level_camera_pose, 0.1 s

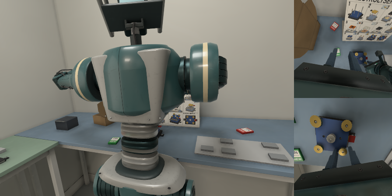R 13 328 838, 0 100 0, 100 0 0, 33. L -144 111 989, 25 88 39, 84 0 -54, 36. Base. Camera 419, -2 20 98, 100 8 0
R503582459500600500600500500033 L464528497525588539584500446036 B500500500

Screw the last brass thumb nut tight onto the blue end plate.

R503582459500600500589500545033
